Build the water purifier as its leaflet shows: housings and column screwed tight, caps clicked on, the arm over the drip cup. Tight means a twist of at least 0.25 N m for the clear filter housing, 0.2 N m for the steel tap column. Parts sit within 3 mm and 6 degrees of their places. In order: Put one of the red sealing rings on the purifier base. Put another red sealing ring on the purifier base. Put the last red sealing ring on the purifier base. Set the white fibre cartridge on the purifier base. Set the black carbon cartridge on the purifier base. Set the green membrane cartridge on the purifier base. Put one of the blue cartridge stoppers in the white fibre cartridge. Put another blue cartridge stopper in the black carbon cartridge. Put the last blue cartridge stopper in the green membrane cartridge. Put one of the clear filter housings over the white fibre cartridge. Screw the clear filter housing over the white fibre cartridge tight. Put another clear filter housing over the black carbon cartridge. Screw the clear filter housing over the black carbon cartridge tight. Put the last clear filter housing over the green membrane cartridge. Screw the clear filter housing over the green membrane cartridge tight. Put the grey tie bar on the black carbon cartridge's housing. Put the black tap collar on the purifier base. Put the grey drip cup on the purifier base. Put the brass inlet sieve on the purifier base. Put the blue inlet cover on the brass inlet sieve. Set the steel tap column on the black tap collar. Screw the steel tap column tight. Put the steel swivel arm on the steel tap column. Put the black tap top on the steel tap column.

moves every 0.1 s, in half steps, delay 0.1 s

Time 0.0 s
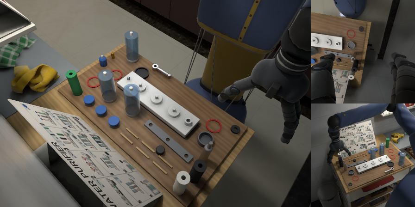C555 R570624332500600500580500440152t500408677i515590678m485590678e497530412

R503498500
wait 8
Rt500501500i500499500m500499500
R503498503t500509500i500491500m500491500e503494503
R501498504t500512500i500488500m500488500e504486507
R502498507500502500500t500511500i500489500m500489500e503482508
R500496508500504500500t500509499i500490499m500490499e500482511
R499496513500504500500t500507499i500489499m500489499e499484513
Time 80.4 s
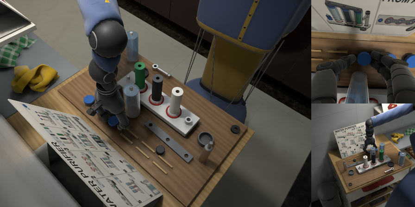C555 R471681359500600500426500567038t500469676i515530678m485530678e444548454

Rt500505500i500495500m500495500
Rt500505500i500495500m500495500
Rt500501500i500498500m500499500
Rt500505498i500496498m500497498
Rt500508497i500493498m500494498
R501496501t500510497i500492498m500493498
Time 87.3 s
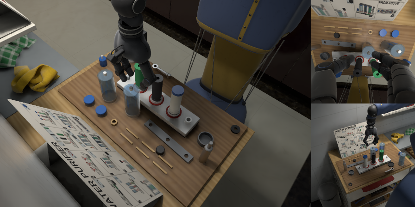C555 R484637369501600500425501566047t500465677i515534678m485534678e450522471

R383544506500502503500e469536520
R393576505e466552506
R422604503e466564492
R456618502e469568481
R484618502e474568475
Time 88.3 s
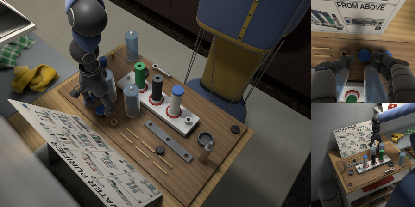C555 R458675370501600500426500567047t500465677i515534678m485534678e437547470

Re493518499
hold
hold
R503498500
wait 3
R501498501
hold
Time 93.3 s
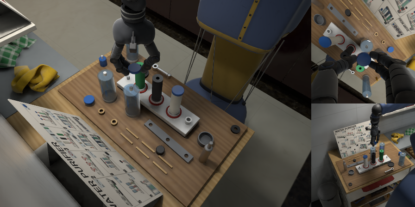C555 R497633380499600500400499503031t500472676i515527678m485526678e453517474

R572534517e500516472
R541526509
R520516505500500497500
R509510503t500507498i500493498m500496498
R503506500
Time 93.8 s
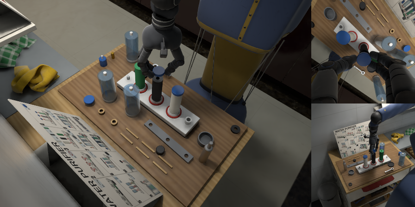C555 R510640383500600501400500502031t500472676i515527678m485526678e453519469

R503504500m500495499
hold
hold
hold
R501500501
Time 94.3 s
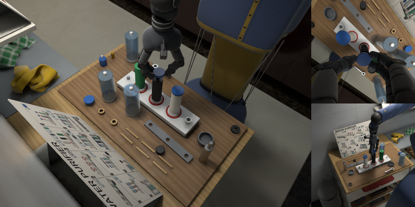C555 R510641383500600501400500502032t500472676i515527678m485526678e453520469

R500504503499500501500
R500506503
R503506503
R504506501
R503506500
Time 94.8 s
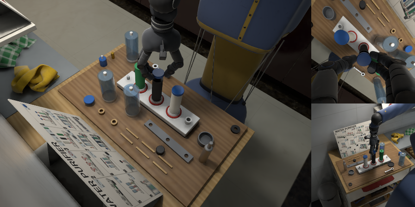C555 R510643383500600500400500502032t500472676i515527678m485526678e452521469

R503506500
R501506501
R501506501
R503506500
R504506501
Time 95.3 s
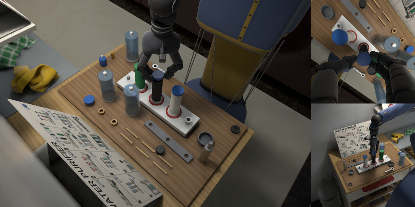C555 R509645383500600500400500502032t500472676i515527678m485526678e451522468

R504506501
R503506500
R503506500
hold
hold
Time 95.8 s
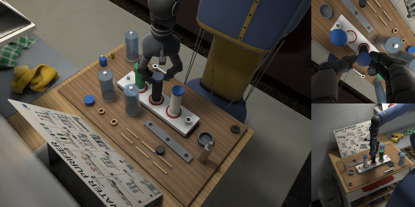C555 R509647383500600500400500502032t500472676i515527678m485526678e451523467

Rt500506499i500494499m500496499
R503500500t500502500i500498500m500499500
Rt500499500i500501500m500501500
Rt500498500i500502500m500502500
Rt500497500i500503500m500504500
Rt500496500i500504500m500504500
Ri500504500
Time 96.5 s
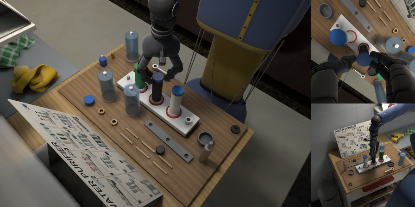C555 R509648383500600500400500502037t500469677i515529679m485529678e451523467

Rm500502500
Rt500499500
Rm500501500
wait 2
R501486501t500498500i500501500m500502500
R499472501
R480448500500506500500e502478530
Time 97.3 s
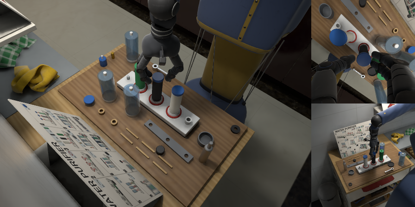C555 R509646383500600500400500502045t500466677i515533679m485533678e451522469

R453430499500516500500e499472547
R419438500500526500500
R392460499501534501500
R380482498501538501500
R377496498501540501500e472520537
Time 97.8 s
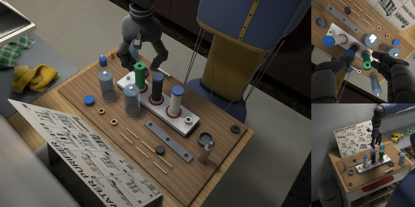C555 R489632383500600500403500524046t500465677i515534679m485534678e447520482

R378512499501540501500e474526530
R378530499500540503500e471536522
R380564501500538503500e465554510
R385596500500536503500e460568501
R411618500500528503500e462576491
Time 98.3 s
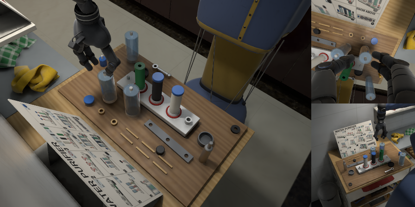C555 R456642382501600500418501557046t500465677i515534679m485534678e439531487

R442622500499520504500e467574485
R475616500499510504500e474568483
R494602503e480558483
R504568501e486544486
R504534501e491526494
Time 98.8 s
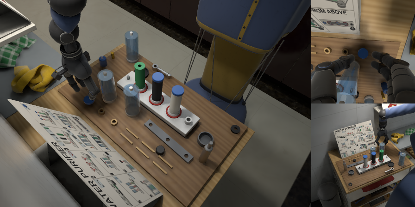C555 R444672382500600501425500567046t500465677i515534679m485534678e433546483

R503512500
R501502501
hold
hold
R503498500
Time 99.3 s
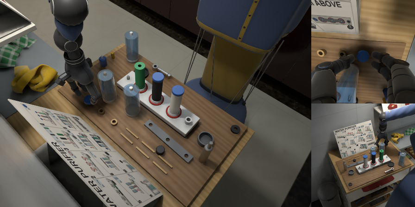C555 R444675382500600500425500567046t500465677i515534679m485534678e432548483

hold
R503500500
R504506499500502500500
R507516498
R507520498
R507520498t500505500i500495500m500496500e489532497
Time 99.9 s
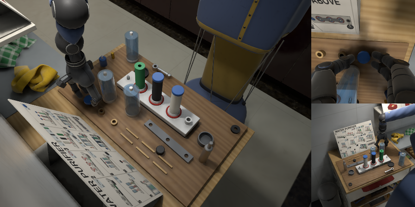C555 R445679382500600500426500567046t500465677i515534679m485534678e432550482

R506514500i500494500m500495500
R504510501t500506500i500494500m500495500
R503502500t500506500i500494500m500495500
Rt500505500i500498500m500495500
Rt500502500i500499499m500495500
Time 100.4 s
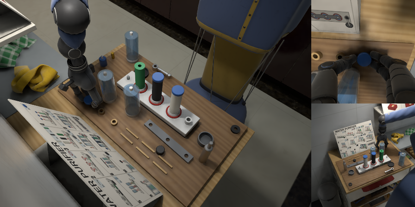C555 R445682382500600500426500567034t500472677i515528679m485528678e431553481

Rt500503499i500496499m500498500
Rt500507498i500493498m500496499
Rt500508497i500492498m500495498
R503496500
R503488500t500508498i500492498m500494498
R503472500
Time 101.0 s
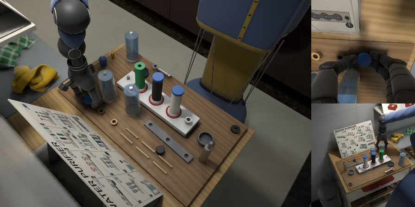C555 R445681382500600500426500567032t500473676i515527678m485528678e431553482

R503438500
R503406500i500492498
R507384501t500509497m500493498
R514376503500502500500t500510497i500491498e520440517
R538376509501506499500i500490498m500492498e524436518
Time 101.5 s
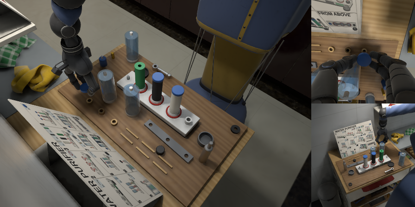C555 R446657382500600499426500568031t500473677i515527678m485527678e434541487

R567382517503510500500
R595408525503512500500
R615438531501516499500e517462511
R624470533501518499500e527452504
R625490535501516499500e525460494
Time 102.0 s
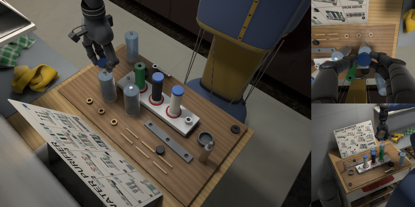C555 R471636389499600499436500577031t500473677i515527679m485527678e441526492

R618506533501516499500e513486487
R604516528501514499500e501504482
R572518520501510496500e498510484
R540514511
R517512505501502499500
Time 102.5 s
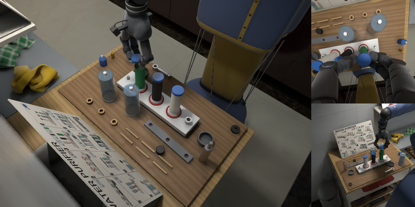C555 R493639396500600500444500583031t500473677i515527679m485527678e443523488

R509510503
R506506500
R503502500
R503500500
hold
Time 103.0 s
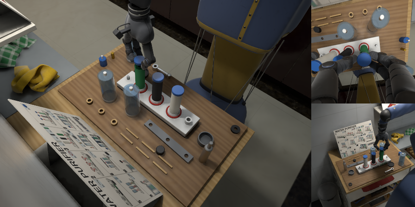C555 R494642396500600500444500583031t500473677i515527679m485527678e443524487

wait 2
R503500503
R504502504499500499500
R506504506
R504504504
R503504503
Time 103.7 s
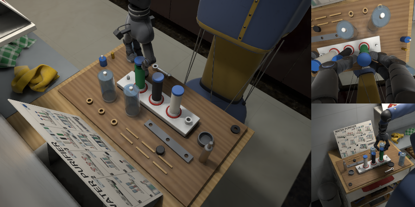C555 R494643397500600500444501583031t500473677i515527679m485527678e442526488

R503506500
R503506500
R503506500
R504506501
R504506501
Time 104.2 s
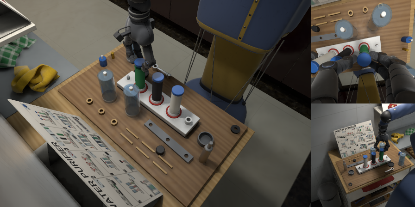C555 R494645396501600500444501583031t500473677i515527679m485527678e441527487

R503498500
R501496501
hold
hold
hold
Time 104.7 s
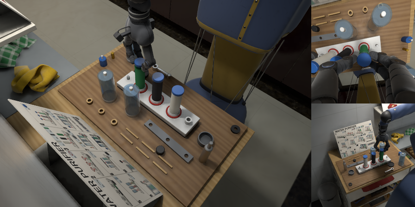C555 R494645397500600500444501583031t500473677i515526679m485527678e441527487

hold
R503498500
R501500499501500501500
R500500497
R504502496
R506500497
R508498500
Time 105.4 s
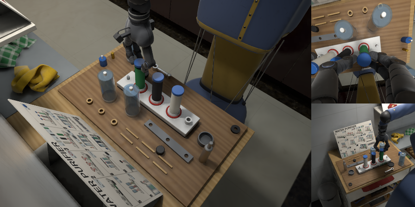C555 R494645396500600500444500583031t500473677i515526679m485527678e442527486

R509496503
R506498506
R504500507
R502500507
R499500504
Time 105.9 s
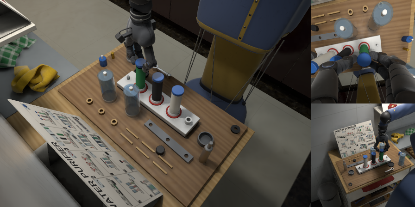C555 R495646397500600500444500583031t500473677i515526679m485527678e441527486

R496500501
R497500500
R499500499
R499500496
R503500494
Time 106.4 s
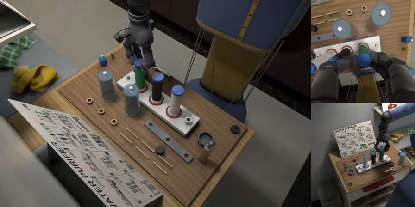C555 R493646397500600500444500583031t500473677i515526679m485527678e441528486

R506500494
R507498498
R507498504
hold
hold
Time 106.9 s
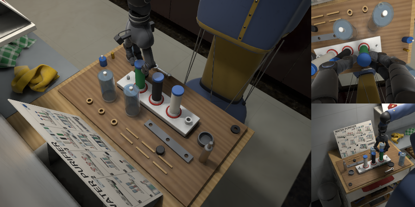C555 R494647397500600500444500583031t500473677i515526679m485527678e441528486

hold
R503500500
R503502500500498500500
R503504500
hold
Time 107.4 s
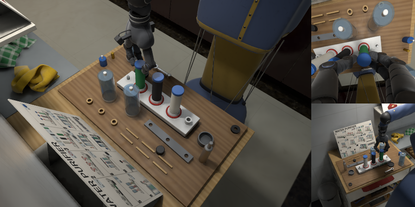C555 R494647396500600500444500583031t500473677i515526679m485527678e441529486

R503500503
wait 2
Rt500506498i500495498m500496499
Rt500501500i500499500m500499500
Rt500499500i500501500m500501500
Rt500497500i500503500m500503500
Rt500496500i500504500m500504500
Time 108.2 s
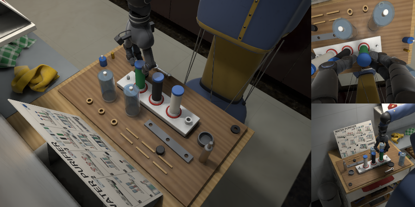C555 R494648397500600500444500583035t500471677i515528679m485528678e441529486

Rt500495500i500506500m500506500
Ri500504500m500503500
hold
Ri500500499
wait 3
R503488497500498500500t500493500i500507500m500507500
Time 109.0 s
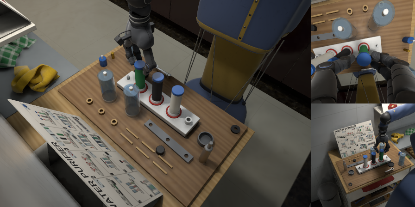C555 R494648397500600500444500583044t500466677i515532678m485533678e441529486

R501474493500492500500t500490500i500510500m500510500
R495456476500474500500
R489444456500452500500e528462488
R485456441500432500500e539452474
R483478431499422501500e535468458
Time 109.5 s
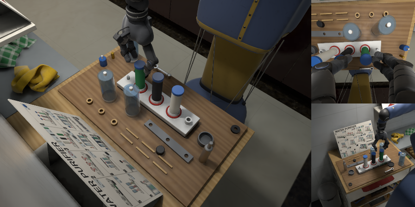C555 R492639390501600500424500565063t500457677i515542678m485542678e447520483

R482508430499420501500e525492449
R482530435499424501500e517508445
R485532455499444501500e508512457
R493522476499470501500e501512476
R500512492499488501500e497510492
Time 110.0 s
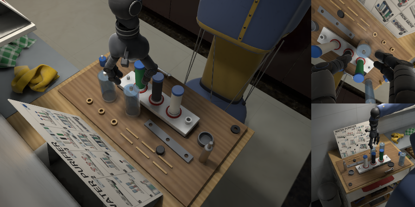C555 R487643374500600501400500507063t500456677i515542678m485542678e452520471

hold
hold
hold
hold
R504508499
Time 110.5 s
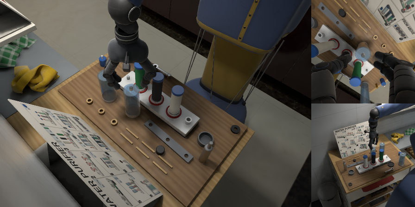C555 R487644373500600500400500504063t500456677i515542678m485542678e452520470

R504518499499498499500
R504524499
R504526499
R504524499
R503518500t500505500i500496500m500496500
